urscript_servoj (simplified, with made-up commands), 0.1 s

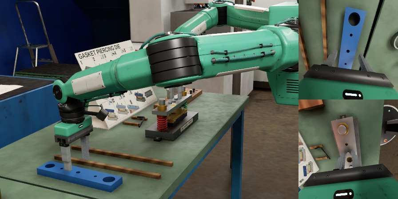R joints 98 22 -105 107 -86 77 -7, 513 -28 121, 0 0 -100, -100 0 0, 21. L joints 96 65 -113 86 -85 73 17, 599 506 57, 0 -1 -100, 4 100 -1, 70. Torso joints 654. Base. Camera -46 1349 513, 42 -87 -26, -90 -43 -3
right: servoj([1.7164, 0.3918, -1.8260, 1.8651, -1.5012, 1.3403, -0.1238])
right: rq_move(206)
left: servoj([1.6800, 1.1374, -1.9753, 1.4943, -1.4862, 1.2655, 0.2898])
left: rq_move(93)
set_torso([0.654])
set_base([0.000, 0.000, 0.0000])

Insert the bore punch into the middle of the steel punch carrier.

right: servoj([1.7455, 0.4175, -1.8029, 1.8701, -1.4664, 1.3706, -0.1483])
right: rq_move(157)
left: servoj([1.6803, 1.1376, -1.9754, 1.4954, -1.4868, 1.2656, 0.2907])
